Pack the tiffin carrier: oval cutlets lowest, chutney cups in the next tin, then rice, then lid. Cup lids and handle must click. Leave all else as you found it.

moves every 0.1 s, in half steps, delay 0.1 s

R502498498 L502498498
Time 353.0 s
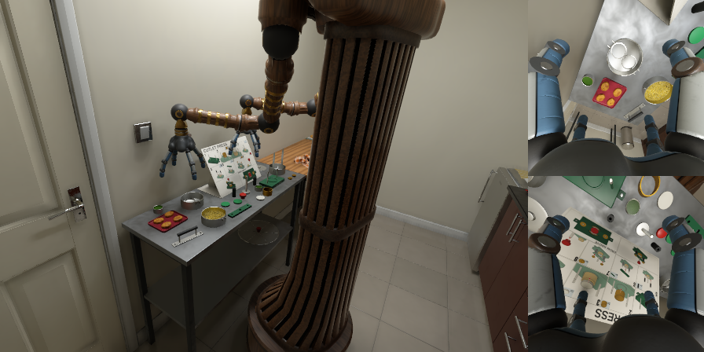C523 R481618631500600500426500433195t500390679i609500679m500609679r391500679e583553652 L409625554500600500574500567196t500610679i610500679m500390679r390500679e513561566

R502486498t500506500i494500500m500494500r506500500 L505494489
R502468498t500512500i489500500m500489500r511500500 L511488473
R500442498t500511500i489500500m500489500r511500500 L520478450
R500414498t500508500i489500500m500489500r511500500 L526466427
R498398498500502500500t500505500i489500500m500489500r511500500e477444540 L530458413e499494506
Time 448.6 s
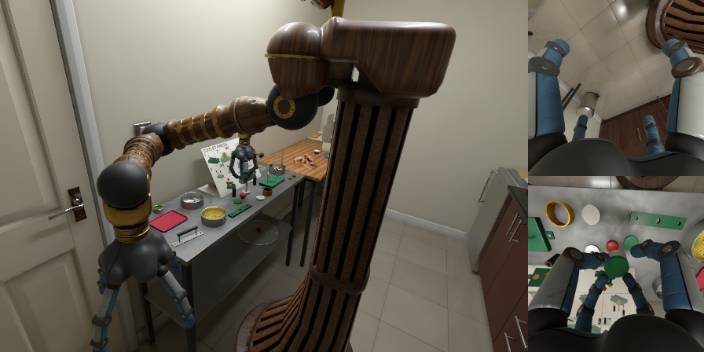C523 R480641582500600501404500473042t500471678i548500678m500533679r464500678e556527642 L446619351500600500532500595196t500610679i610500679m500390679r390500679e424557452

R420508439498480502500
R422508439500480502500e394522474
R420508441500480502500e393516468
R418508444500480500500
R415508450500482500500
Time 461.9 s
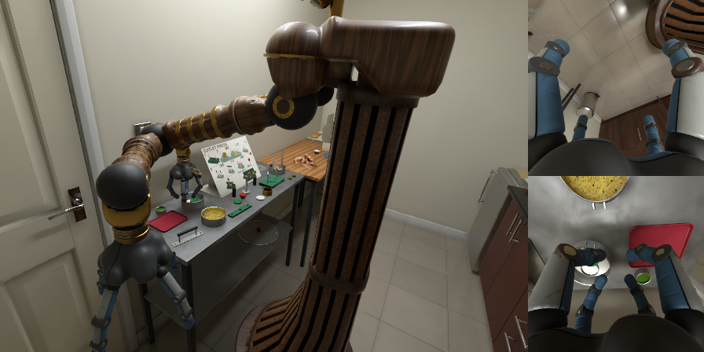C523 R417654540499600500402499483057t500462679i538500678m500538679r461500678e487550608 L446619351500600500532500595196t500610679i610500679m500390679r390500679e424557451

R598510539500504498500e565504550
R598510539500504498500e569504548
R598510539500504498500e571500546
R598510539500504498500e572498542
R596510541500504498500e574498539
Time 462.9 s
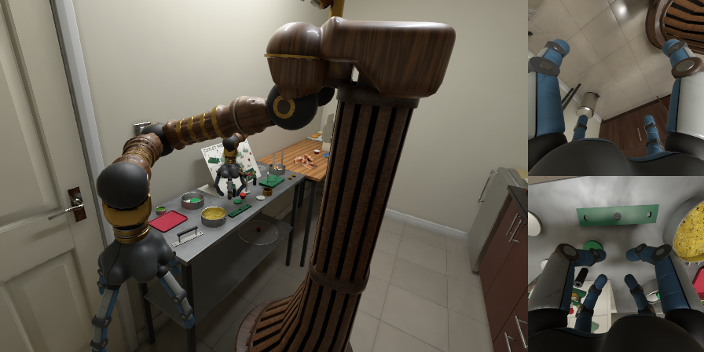C523 R470660567499600500400499490057t500462679i538500678m500538679r461500678e536547636 L446619351500600500532500595196t500610679i610500679m500390679r390500679e424557451

R540506539500502498500
R524502523
R511500509
hold
hold
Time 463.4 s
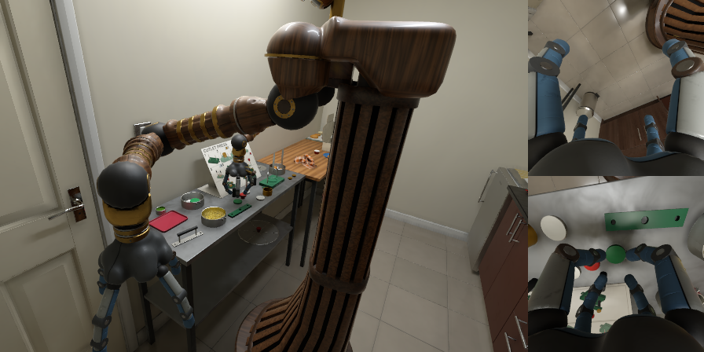C523 R476661573500600500400500491057t500462679i538500678m500538679r461500678e544545638 L446619351500600500532500595196t500610679i610500679m500390679r390500679e424557452

hold
hold
hold
R498498496
hold
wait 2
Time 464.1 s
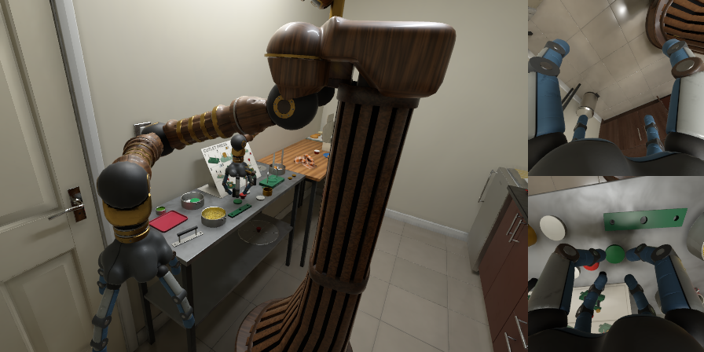C523 R476661573500600500400500491057t500462679i538500678m500538679r461500678e543546638 L446619351500600500532500595196t500610679i610500679m500390679r390500679e424557452

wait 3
R502504498t500505500i496500500m500494500r504500500
R504508498t500511500i490500500m500489500r510500500
R504508498t500511500i489500500m500488500r511500500
R504508500t500512500i489500500m500487500r511500500
R504508500t500512500i488500500m500487500r511500500
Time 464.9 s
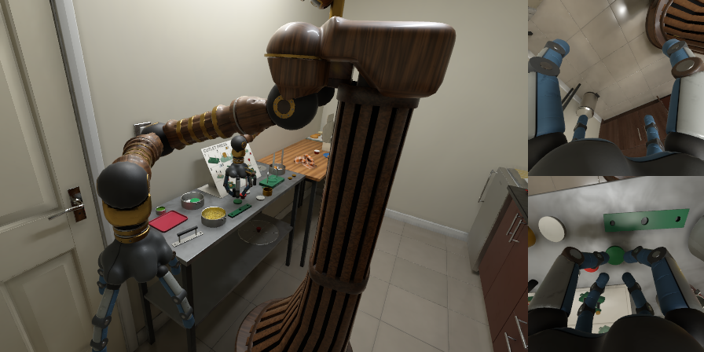C523 R476663572500600500400500491038t500471679i530500679m500529679r469500679e543547638 L446619351500600500532500595196t500610679i610500679m500390679r390500679e424557452

R502508500t500505500i489500500m500494499r511500500
R502508500t500505500i495500500m500495499r505500500
R502510498t500501500r502500500
R502510498t500505498i494500497m500492497r506500497
R502510498t500501500i498500500m500499500r502500500
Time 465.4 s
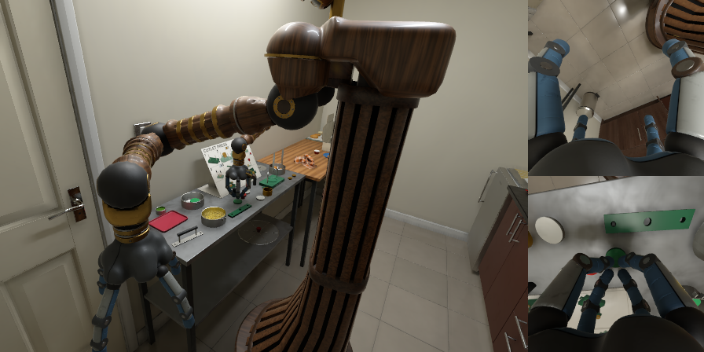C523 R477666573500600500400500491016t500482679i519500679m500518679r481500679e544548637 L446619351500600500532500595196t500610679i610500679m500390679r390500679e424557452

R502512498t500503499i495500498m500496498r505500498
R502512498t500507497i490500495m500491495r510500495e494506497
R502510498t500499501i501500501m500502502r499500501e494506497
R502512498m500505503e494506497
R502516498e496510498
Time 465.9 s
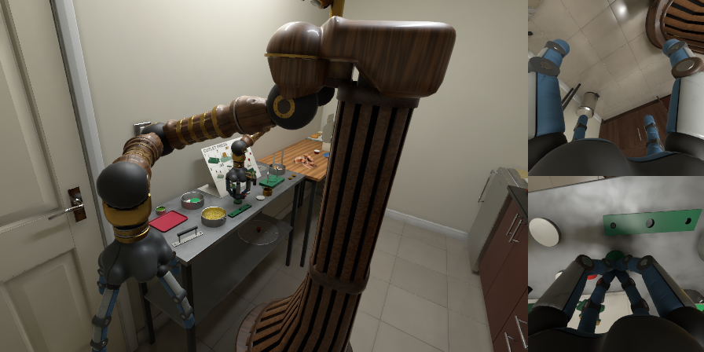C523 R477669573500600500400500491006t500487677i512500677m500512676r487500676e543550637 L446619351500600500532500595196t500610679i610500679m500390679r390500679e424557452

R502516500e498510498
Re496506498
hold
Rt500498500
Ri501500500
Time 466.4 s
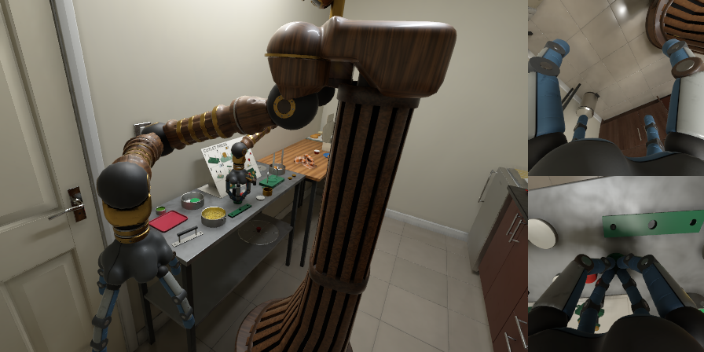C523 R477672573500600500400500491012t500484678i516500679m500516678r484500678e543552636 L446619351500600500532500595196t500610679i610500679m500390679r390500679e424557452

Rt500498501
Ri502501501r499501501
R500504498m500502501
R492504497t500498501
R483504494500500502500
R477504493r498501501
R477504493m500502501
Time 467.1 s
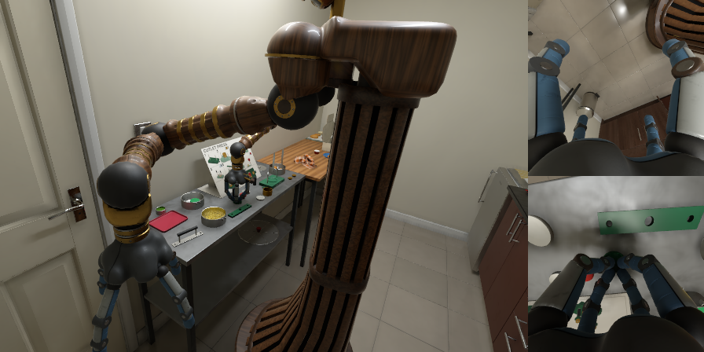C523 R474672572500600500400500491014t500483679i517500679m500517679r484500679e541553635 L446619351500600500532500595196t500610679i610500679m500390679r390500679e424557452

R475504493
R475504493m500499500
R479504494r498500501
R485504494
R490504497i502500501
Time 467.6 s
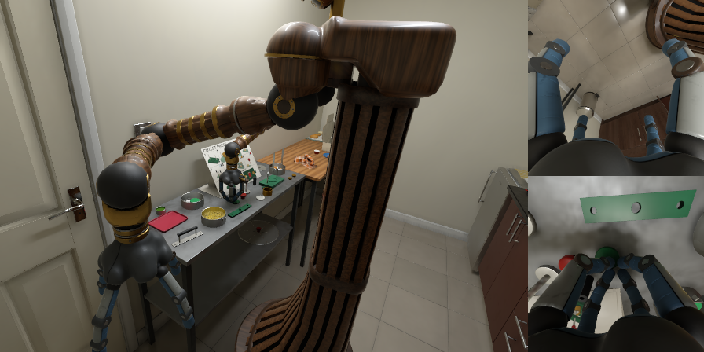C523 R468672571500600500400500491014t500483679i517500679m500517679r484500679e536554634 L446619351500600500532500595196t500610679i610500679m500390679r390500679e424557452

Ri500499500r497501501
hold
hold
R502492498t500498502
R502478498e496484504
R504464500t500501500r500500501
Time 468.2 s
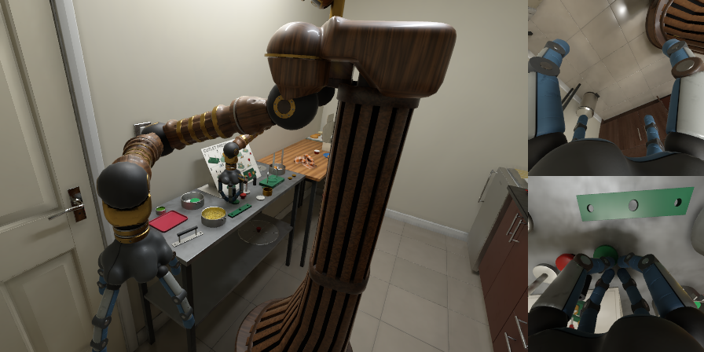C523 R467671571500600500400500491015t500482680i518500679m500517679r482501679e535552634 L446619351500600500532500595196t500610679i610500679m500390679r390500679e424557452

R506456499r501499500
R506464499t500501499
R504476498
hold
hold
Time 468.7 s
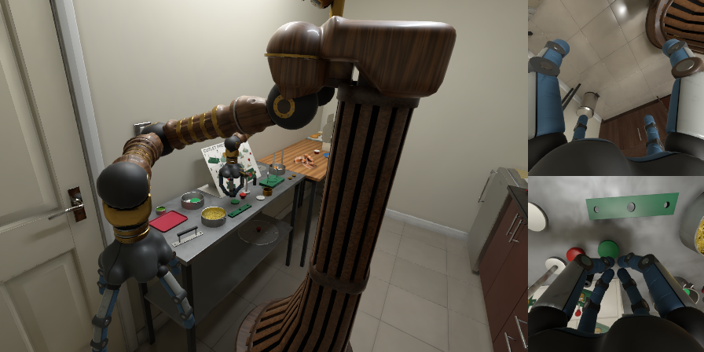C523 R468662571499600500400499491014t500483679i518500679m500517679r482500680e537548636 L446619351500600500532500595196t500610679i610500679m500390679r390500679e424557452

hold
R504498500500496500500t500495500i504500500m500506500r496500500
R506498501500488500500t500489500i510500500m500511500r490500500
R510498499500480500500t500485500i515500500m500516500r485500500
R514498500500472500500t500484500i517500500m500517500r483500500
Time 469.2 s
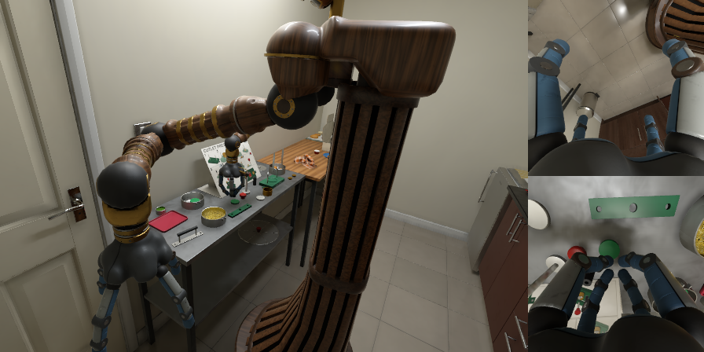C523 R468662571500600500401500485029t500475679i523500679m500523679r477500679e536546636 L446619351500600500532500595196t500610679i610500679m500390679r390500679e424557452

R514498500500468500500
R514500500500468500500e484474502
R512500501500472500500
R512498501500478500500
R510498499500484500500
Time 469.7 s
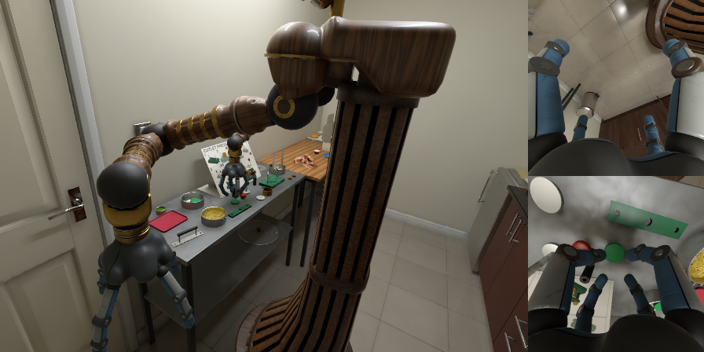C523 R471662571500600500408500460056t500462679i538500679m500538679r462500679e535541637 L446619351500600500532500595196t500610679i610500679m500390679r390500679e424557452

R506498499500490500500
hold
hold
hold
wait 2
R502516498502498500500
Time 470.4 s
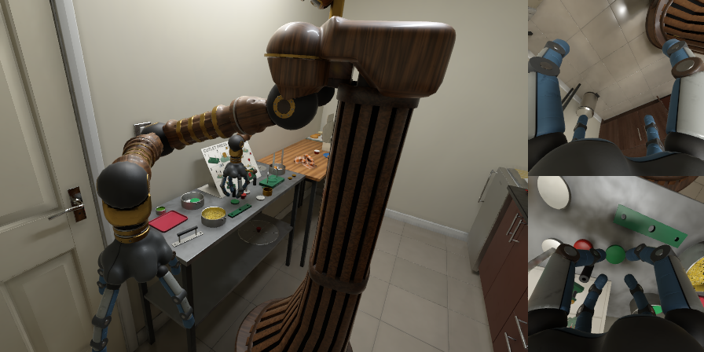C523 R473662572500600500412500452056t500462679i538500679m500538679r462500679e534539638 L446619351500600500532500595196t500610679i610500679m500390679r390500679e424557452

R504532496502496498500
R504542496
R502544500500498500500
R502536498
R502524498
